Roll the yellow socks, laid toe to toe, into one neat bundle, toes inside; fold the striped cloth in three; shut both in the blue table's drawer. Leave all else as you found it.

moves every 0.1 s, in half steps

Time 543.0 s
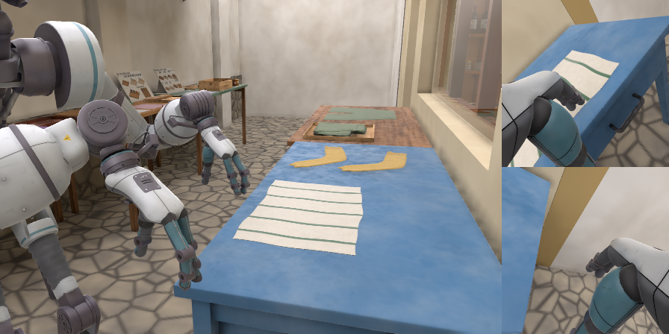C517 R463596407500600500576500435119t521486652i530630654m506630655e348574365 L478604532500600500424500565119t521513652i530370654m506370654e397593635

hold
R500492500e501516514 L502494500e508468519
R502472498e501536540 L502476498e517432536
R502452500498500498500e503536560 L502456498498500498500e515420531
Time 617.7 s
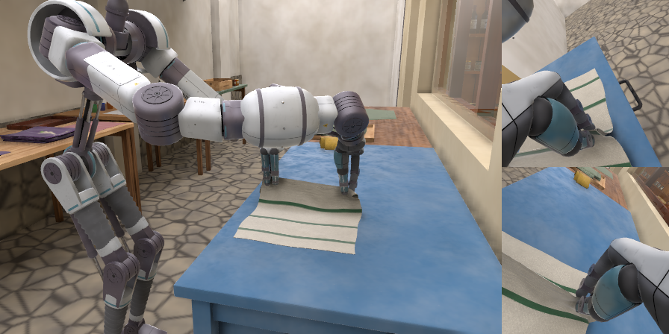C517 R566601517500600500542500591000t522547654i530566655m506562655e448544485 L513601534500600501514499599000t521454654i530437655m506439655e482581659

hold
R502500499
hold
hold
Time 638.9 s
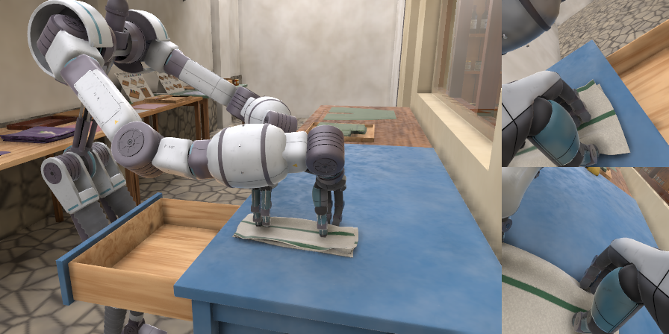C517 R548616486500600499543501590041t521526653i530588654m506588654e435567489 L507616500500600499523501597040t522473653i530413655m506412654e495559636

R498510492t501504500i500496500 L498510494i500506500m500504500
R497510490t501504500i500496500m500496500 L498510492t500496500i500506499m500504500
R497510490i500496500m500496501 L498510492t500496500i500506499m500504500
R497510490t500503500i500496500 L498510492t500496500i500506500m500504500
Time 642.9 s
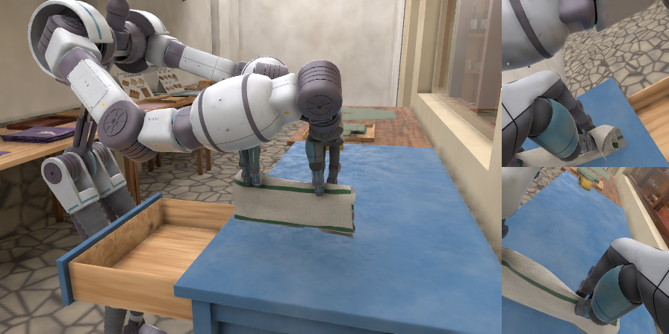C517 R541582464500600500543500590001t522543654i530565656m506565655e433552476 L499582478500600500523500597001t518459654i531439654m505436654e499535616

R500502500502500499500
hold
hold
hold
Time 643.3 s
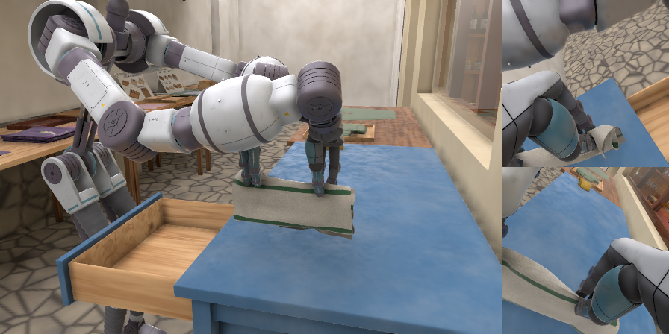C517 R541582464500600501543499590001t522543654i530565656m506565655e433553476 L499582478500600500523500597001t518459654i531439654m505436654e499535616

hold
R488498503 L490498503e503494503
R474496505499500498500 L476496503e509482508
R446492507499498496500 L447492505e514472513
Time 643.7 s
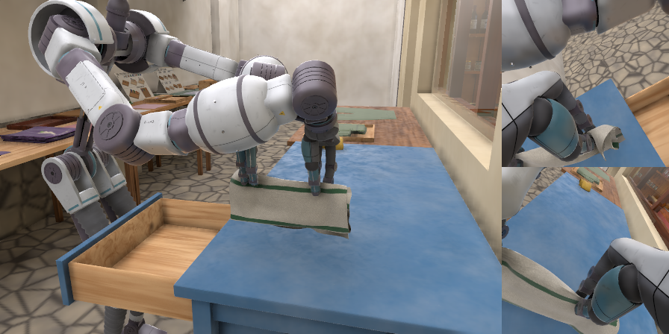C517 R538581465501600500543499590001t522543654i530565656m506565655e431554475 L497582479500600500523500597001t518459654i531439654m505436654e500534617

R420490511499498496500 L421490508500498500500e513478515
R399488512499498496500 L401488512e508490512
R394488514498498494500 L393486512501498502500e504496507
R392488515498498494500 L391490511501498502500
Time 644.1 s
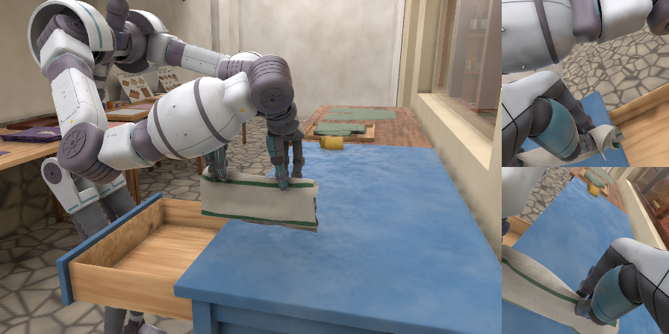C517 R518579468505600498542500591001t522543654i530565656m506565655e412564469 L477580481500600500522500598001t518459654i531439654m505436654e502530619

R392492515501498496500 L393492510
R393490512501496496500 L394490508500498500500
R391492511501496496500 L392492508
R391492511499498496500 L392494508502498501500e491498476
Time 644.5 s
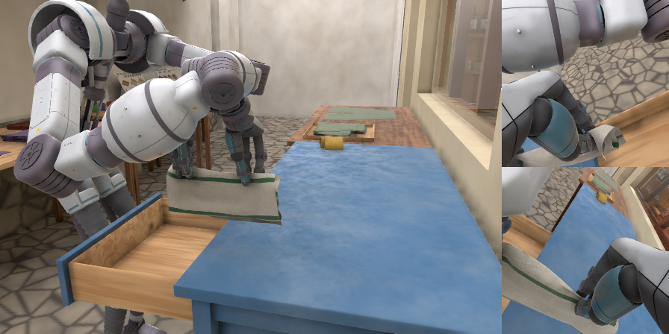C517 R497577470509600497540499592001t522543654i530565656m506565655e390569465 L455578483500600499520501598001t518459654i531439654m505436654e501532617

R390496509499498496500 L392496506502498501500e487498470
R392500506501496496500 L391496505e484502465
R391504505501496498500 L391504505500498500500e479510462
R391512505501498498500 L392512502e475516457
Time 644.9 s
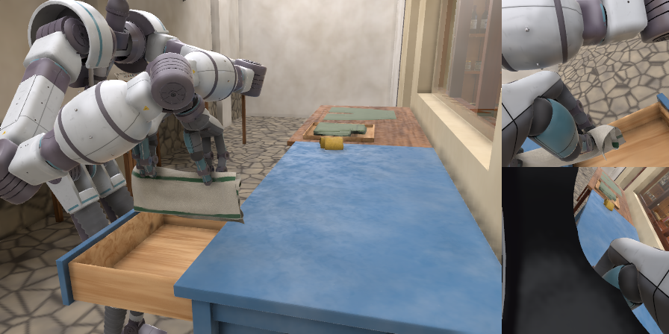C517 R475577472513599497538498592001t522543654i530565656m506565655e367572463 L433578484500600500518500598001t518459654i531439654m505436654e498532610

R394520502499498498500 L396520499e468528455
R401542497 L403542497502500501500e459552458
R415558493 L415558493
R438582495 L440580494
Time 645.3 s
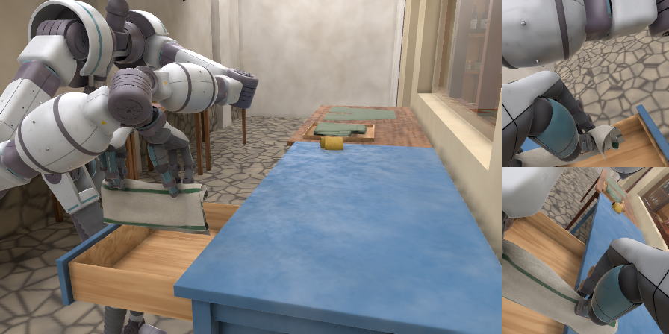C517 R456586472514599496538498593001t522543654i530565656m506565655e346575467 L415587484500600501518500598001t518459654i531439654m505436654e491541602

R462598497 L462596498e451600504
R482606503 L483606505e445628526
R495606510 L495610512e439636543
R501604518 L504608520e452608549
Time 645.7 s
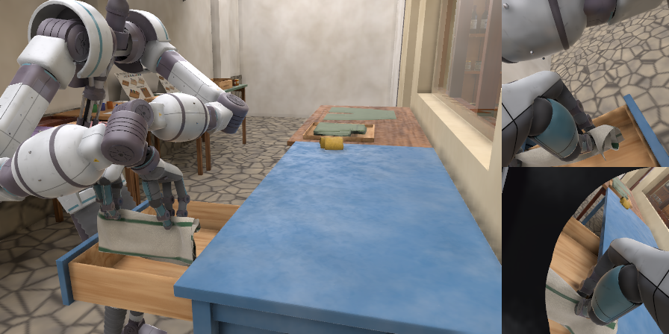C517 R453604472514599497538498593001t522543654i530565656m506565655e338581475 L411605484499600501518500598001t518459654i531439654m505436654e481562606

R505604526 L506606527e450604558
R508588529 L509590531e464578556
R509572531 L509574533e481552549
R510558535 L512558534e489538547
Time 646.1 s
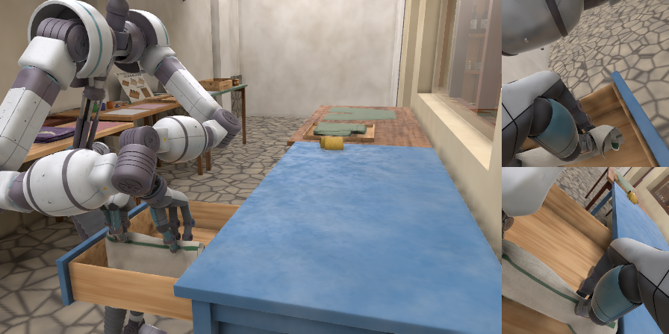C517 R454622478514599497538498593001t522543654i530565656m506565655e336587482 L412623490499600500518500598001t518459654i531439654m505436654e473578616

R509556539 L512558540e474554555
R512552542 L510554543e476552559
R513550544 L513552546
R514548548 L514548548499500498500
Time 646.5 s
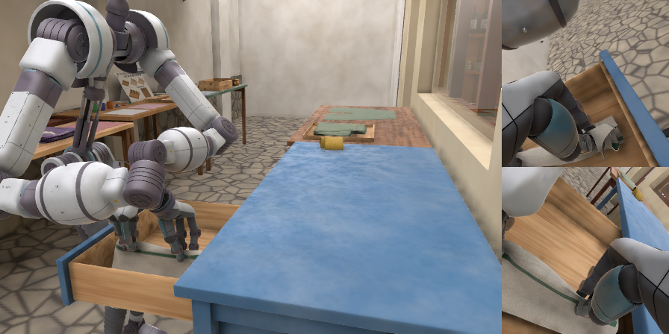C517 R457635487513599497538498593001t522543654i530565656m506565655e337592487 L415635499499600500518500598001t518459654i531439654m505436654e470587628

R515546552 L514546550
R515540552 L516542554
R516538556e509526533 L516538556
R517532558e510526535 L517532558
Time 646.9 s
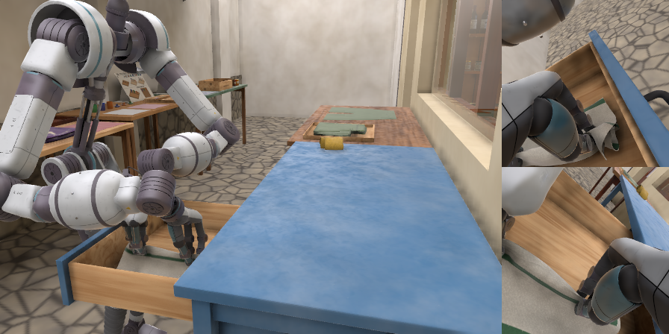C517 R460643498513599497538498593001t522543654i530565656m506565655e338597493 L418643510500600500518500598001t518459654i531439654m505436654e471590639

R516530556 L516530556
R510530535 L512532536
R503536510 L501538510e495506510
R497538490 L497538488e491506490
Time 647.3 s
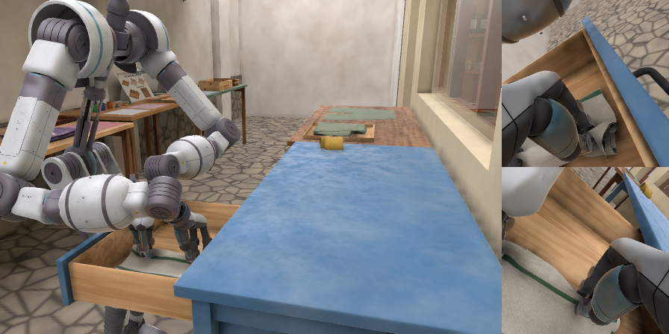C517 R462649504513599497538498593001t522544654i530565656m506565655e340600498 L420650516500600500518500598001t518459654i531439654m505436654e471591648

R495536483 L496536485e488508487
R496524487 L497526490e490508493
R497522490 Le491510498
hold
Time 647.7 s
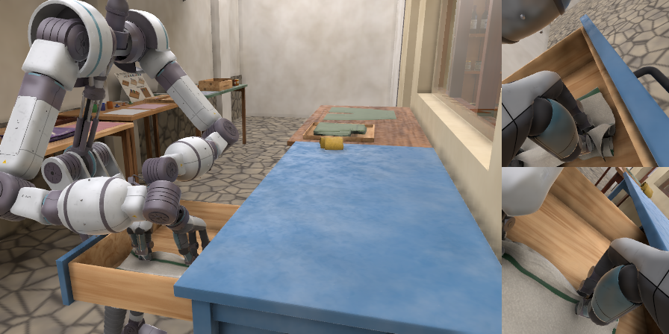C517 R461651503514599497538498593001t522544654i530565656m506565655e339600498 L420651514501600500518500598001t517460654i531440654m505437653e470591645

L499526498
hold
R499522490t501514495i499490496m500496497 L499526496t505484496i499505498m501500500
R497522484t500499498i500507500m500510499 L499526490t505499499i500485503m500487502
R496522478t499482500i500523501m500525500 L498526486t505515500i499471502m500473502
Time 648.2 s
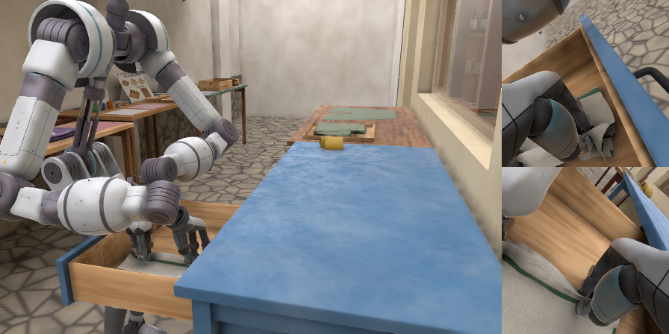C517 R461650503514599497538498593001t522544653i530566656m505566655e339600498 L419651514501600500518499598001t517460654i530440654m506436653e470592644

R495522476t499475500i500526499m501529500 L497524484t505521500i499469501m500470501
R498522478t500476500i500523499 L498524486t505521500i499470500m500475500
R499520482t501481499i499524498m500508499 L499524488t505518500i500470499m500481500
R497518484t501483500i499520499 L500524487t505514500i500474499m500486500
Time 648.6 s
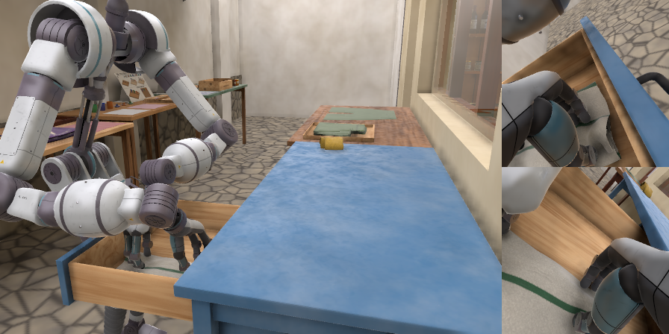C517 R460651499514599497538497593046t520526652i530588654m506596655e339599496 L418651511500600500519500598043t519475652i529415653m506407653e469592642

R496518485t502486501i499516499 L499522488t505513500i501478499m500489501
R495516483t502487501i500509500 L499522488t506511501i501486500
R494516481t503487502i500506501 L498522486t504503502i500494502m500493502
R496516480i501496501 L498522486t503492501i500507502m500498502
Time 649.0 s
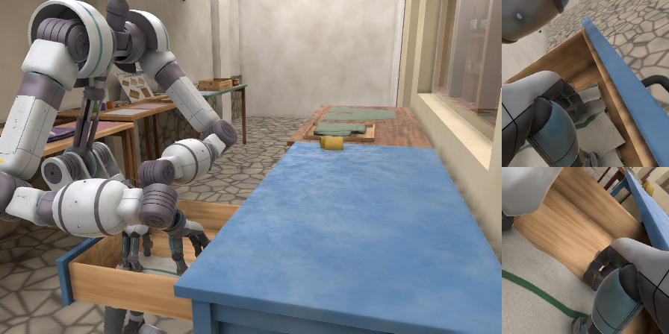C517 R460651497514599496538499593064t520518652i529607653m506596654e338598496 L418651508500600500519500598065t520484652i530395653m506401653e468592640

R496516478i501492501 L496522487t502484500i500511502m500501502
R494518479t504493501i501490501 L496524487t502481498i500511500m500503500
R494518479t504495501i500490501 L497524484m500502500
R493508483t504497501i500490501 L499506490t502491499i501506500m500502500
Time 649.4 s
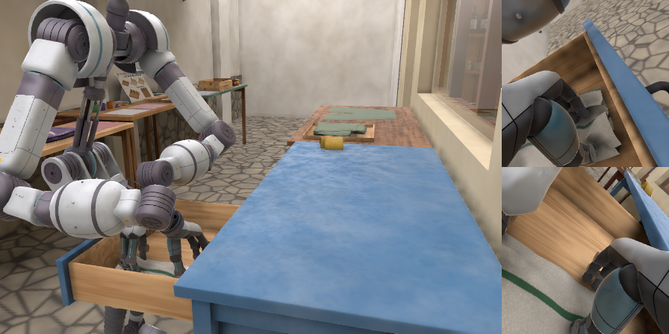C517 R459651495514599496538498593064t521514653i530602654m506596654e338598495 L417651505500600499518501598043t521468651i529407653m506404653e467593638

R494492487t504498501i500490500 L501474498t501498501i501502501m500501501e512488492
R490458493t503499501i500493500e491492492 L511424509502498499500t500502501m500501501e534472501
R484416496t502501501i500499500e483482484 L526368524e553454510
R470390498502502499500t498506500i500503500e469474480 L542350550t500512501i500497500e565444531
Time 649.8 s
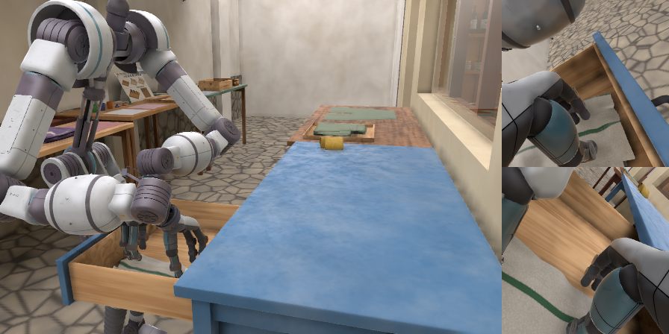C517 R458646492514599497538498593061t524513654i530592655m506596654e336596492 L418641506500600500517500598040t522467652i530409654m506405654e473588638

R458388498507506496500t497506499e456472486 L559358574t500513501i500495500m500498500e572438556
R442396494512510492500e438478503 L577380594e573438585
R429404491518514491500t499502499i500501500e423484522 L589400607502498501500e569436607
R414414492521516488500t500503500i500496500m500497500e414490540 L597418618e560434626
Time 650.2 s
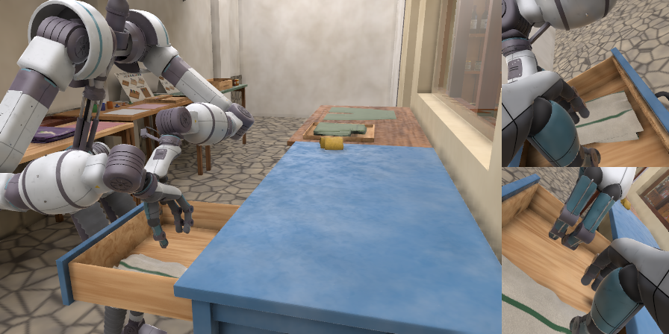C517 R447621492519598502543490590056t521519653i530596655m506596654e324591493 L434612524500600499517501599055t521480653i530404654m506404654e487576654

R402426493521516488500t500506500i500492500m500493500e407492558 L601432625e549432640
R393440496521516488500t500509500i500490500m500491500e405494573 L604442630e536430652
R385450498521516488500t500510500i500489500m500490500e404496586 L607450631e523426658
R406468498518512491500t500510500i500489500m500490500e426496574 L586464604502498501500e510440626
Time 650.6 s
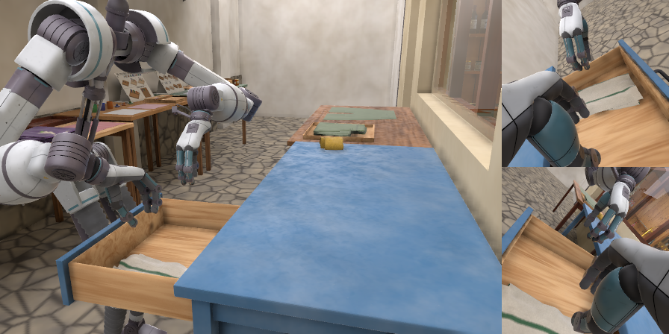C517 R429608491528595513550474583040t522526653i530586655m506588654e305590507 L452601547500600499516501599056t521480653i530404654m506404654e494562684

R448486499t500510500i500489500m500489500 L547482555e502466566
Rt500510500i500494500m500489500 Le501488516
Rt500510500i500494500m500495500 L503506497502500499500
Rt500504500m500496500 L501504498
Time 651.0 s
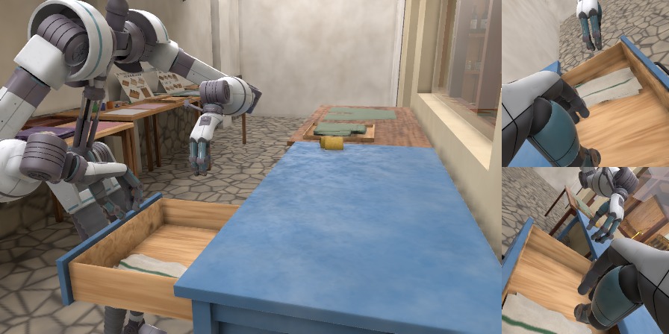C517 R420605491532593517552468579015t522539653i530575655m506575654e300590512 L460598557500600500516500599056t521480653i530404654m506404654e494558692

Rt500504500m500497500
Rt500503499i500497499m500498500
Rt499501500i500499500
Rt499501500
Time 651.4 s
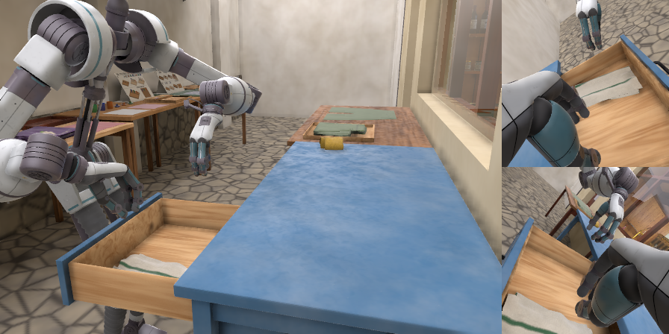C517 R420605491531593517552468579006t522544653i530570654m506572654e300589512 L460598557500600500516500599056t521480653i530404654m506404654e494558692

R502502499i500501500 L502502499
Rt500501500
R501500502
hold
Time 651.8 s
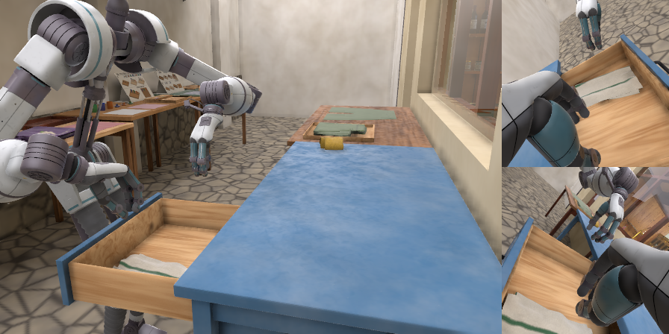C517 R420605491531593517552468579006t521545653i530571655m506572654e301590512 L460598557500600500516500599056t521480653i530404654m506404654e494558692

hold
R451494502509508495500 L542490552t500501500i500499500m500499500
R403488503516514489500 L584478605t500505500i500495500m500495500
R369492509521516486500 L611468639t500508500i500492500m500492500
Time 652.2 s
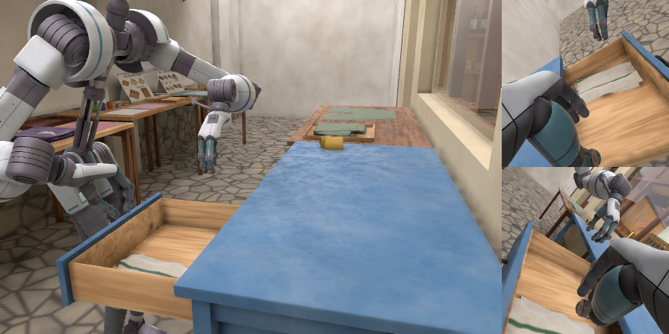C517 R412604491535591521555462575006t521545653i530571655m506572654e294589520 L469596566500600500516500599059t521482653i530402654m506402654e493553704

R369500515521516486500 L608472642500498500500t500510500i500490500m500490500e463422644
R372518512521516488500 L610478635t500511500i500490500m500490500e454424634
R378532510521516488500 L613482630501498502500t500511500i500490500m500489500e447430619
R384548515521514488500e437452593 L614484629t500511500i500490500m500489500e443438604
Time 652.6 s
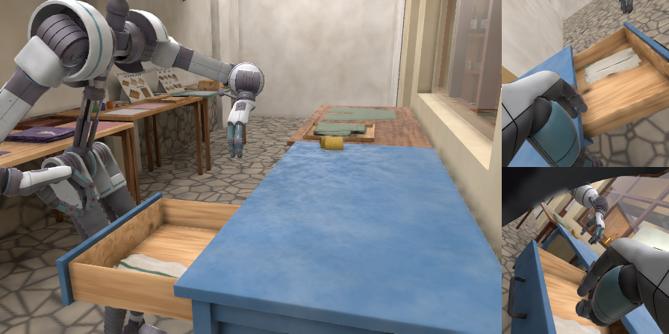C517 R390605494546585527557448564006t521545653i530571655m506572654e282586545 L487592590500600499515500599082t521493653i530390655m506391654e483538732

R392562523521514488500e418422563 L614488636t500511500i500489500m500489500e445446589
R408578527519516488500e421410535 L612486636502498499500t500509500i500492500m500492500e446452574
R429596529519516488500e444432522 L612490634e453460560
R469608530521516488500e475468507 L613492630502498499500e460464547
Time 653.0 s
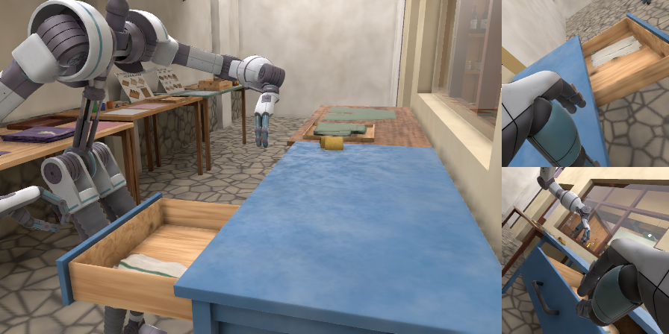C517 R369620499558574534558433547006t521545653i530571655m506572654e268571555 L513588620500600499514501599109t521507653i530377655m506377654e472528748

R503612530520516490500e504506501 L613498630e469472536
R531592527516514491500e517524495 L615496631502498499500e476478526
R539562520512510492500e514516483 L616498633e485484515
R528532511e505504480 L613500632502498499500e495492506
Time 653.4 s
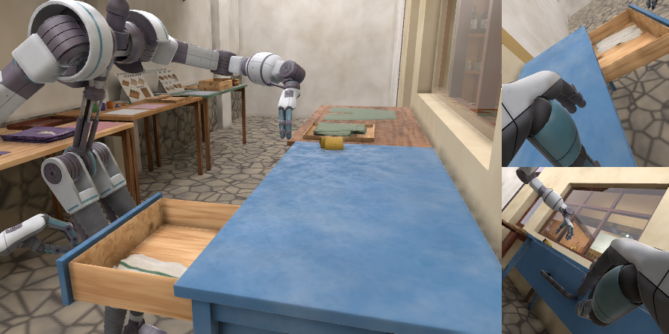C517 R373638505567564537556423532006t521545653i530571655m506572654e270574554 L536588647500600499513501599110t521507653i530377655m506377654e467523754

L613502630e505496496
L614504629e517502487
L616506629e526508476
L615512629502498499500e538510466
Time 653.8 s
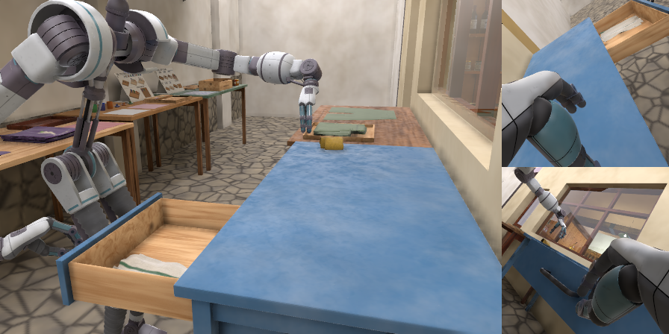C517 R375640505568564537556423531006t521545653i530571655m506572654e270574552 L556588670500600499513501599110t521507653i530377655m506377654e469524752

L615514625e549510453
L606516615504498499500e557510444
L596522601e563510432
L583528586e566508425
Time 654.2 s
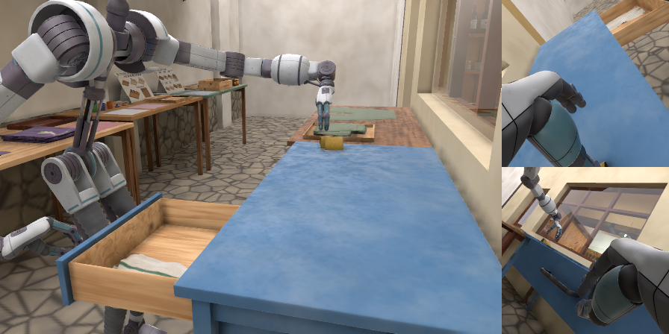C517 R375640505567564537556423531006t521545653i530571655m506572654e270574552 L581591697499600498512502599110t521507653i530377655m506377654e480526741

L570536569
L557548554
L539538534
L518518513
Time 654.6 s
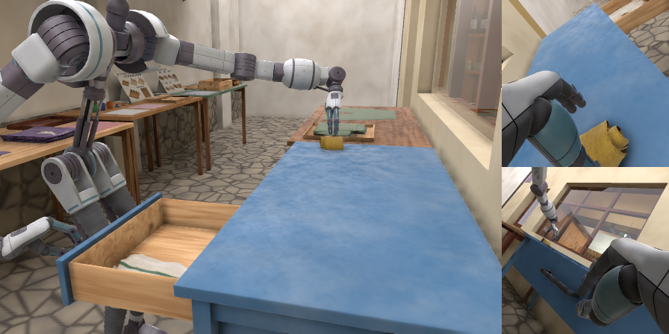C517 R375640505567564537556423531006t521545653i530571655m506572654e270574552 L593599709499600498512502599110t521507653i530377655m506377654e493528724

R500500500
L499500498504498499500
hold
hold
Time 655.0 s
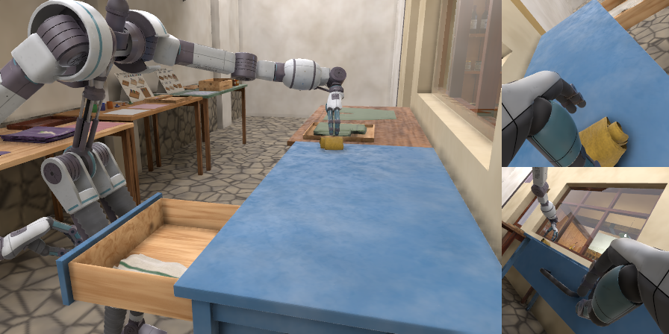C517 R375640505567564537556423531006t521545653i530571655m506572654e270574552 L593599710500600500511500599110t521507653i530377655m506377654e493527724

hold
hold
R499500498 L499500498
L501500496
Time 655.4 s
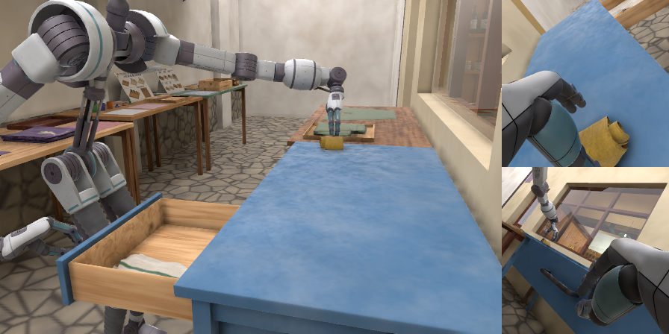C517 R375640505567564537556423531006t521545653i530571655m506572654e270574552 L593599709500600500511500599110t521507653i530377655m506377654e493527724

hold
R502500499
hold
hold
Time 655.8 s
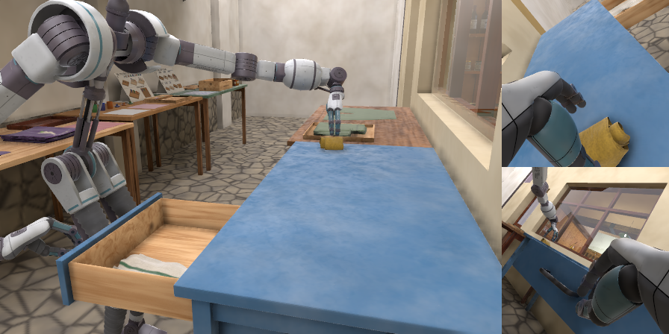C517 R375640505567564537556423531006t521545653i530571655m506572654e270574552 L594599709500600500511500599110t521507653i530377655m506377654e493527723

L497524503
L493548506501500498500
L493566506
L497558505503498495500
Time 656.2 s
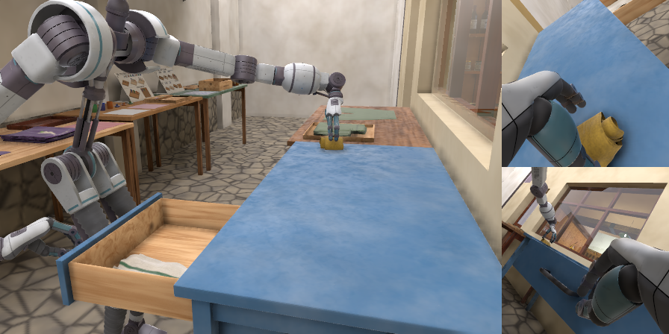C517 R375640505567564537556423531006t521545653i530571655m506572654e270574552 L593607710501600501511499599110t521507653i530377655m506377654e492531723

L498552501503498495500
L498540501503498495500
L498522501
L500508500
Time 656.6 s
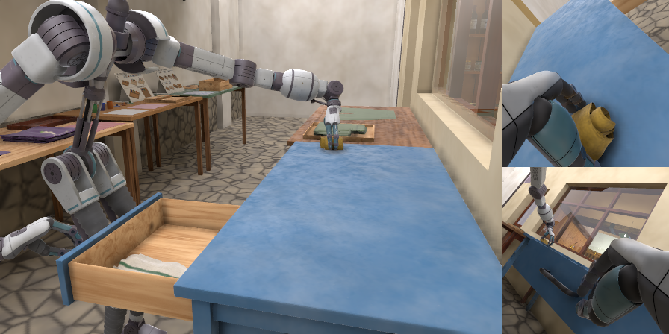C517 R375640505567564537556423531006t521545653i530571655m506572654e270574552 L592615710504600502509498600110t521507653i530377655m506377654e491535723

hold
Lt500498500i500502500m500502500
Lt500494500i500506500m500506500
Lt500491500i500508500m500509500
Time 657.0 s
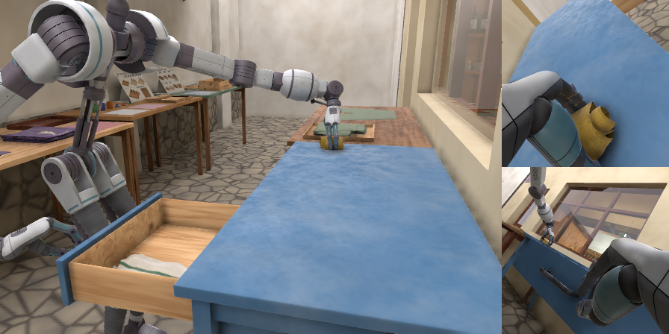C517 R375640505567564537556423531006t521545653i530571655m506572654e270574552 L592615710504600502509498600104t521505653i530380655m506380654e491535723

Lt500490500i500509500m500510500
Lt500490500i500510500m500510500
Lt500490500i500510500m500511500
Lt500489500i500511500m500511500
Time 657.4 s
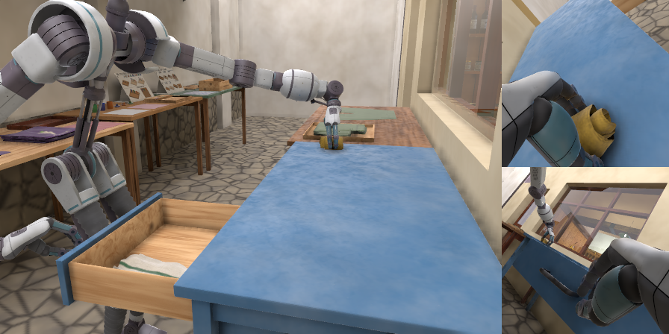C517 R375640505567564537556423531006t521545653i530571655m506572654e270574552 L592615710504600502509498600075t521490653i530395655m506395654e491535723

Lt500489500i500511500m500511500
Lt500490500i500511500m500511500
Lt500491500i500510500m500511500
Lt500491500i500510500m500511500
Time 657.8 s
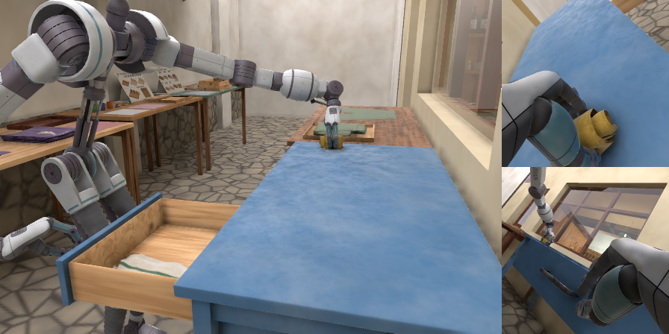C517 R375640505567564537556423531006t521545653i530571655m506572654e270574552 L592615710504600502509498600052t521479653i530407655m506407654e491535723

Lt500491500i500505500m500505500
Lt500492500i500505500m500505500
Lt500498500m500502500
Lt501494498i500508498m500505499
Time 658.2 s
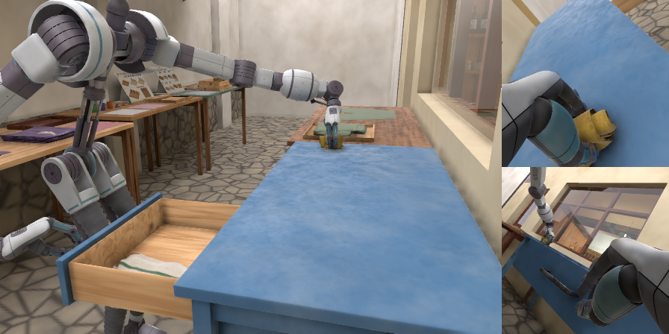C517 R375640505567564537556423531006t521545653i530571655m506572654e270574552 L592615710504600502509498600036t521471653i530415655m506414654e491535723

Lt501488497i500511498m500507499
Lt501488497m500506499
L500502500t500491498i500506499m500504499
L500504500t500496500m500503500
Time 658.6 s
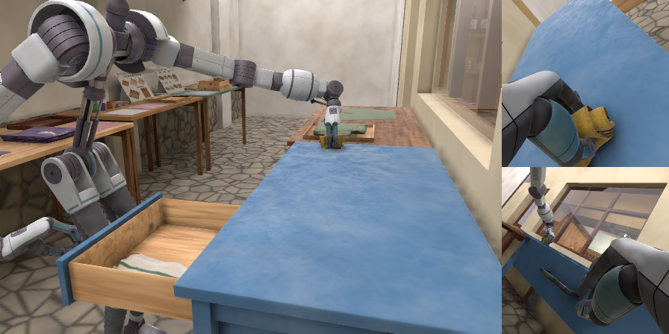C517 R375640505567564537556423531006t521545653i530571655m506572654e270574552 L592615710504600502509498600020t522462651i530423653m506420654e491535723

Lt500500501i500502500m500502500
L500498500t500501501i500501500
L500478500499500502500m500502500
L499454498497502505500t500501500i500501500e504472505
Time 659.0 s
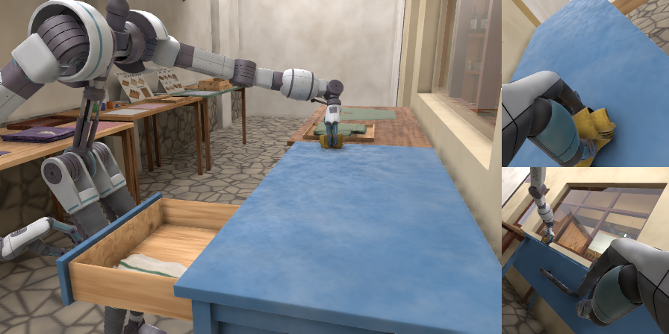C517 R375640505567564537556423531006t521545653i530571655m506572654e270574552 L592614710503600502509498600022t522464653i530423654m506421654e491535723

L495430491497504505500
L489418482497504505500
L480420473
L476430467t500500501i500500501
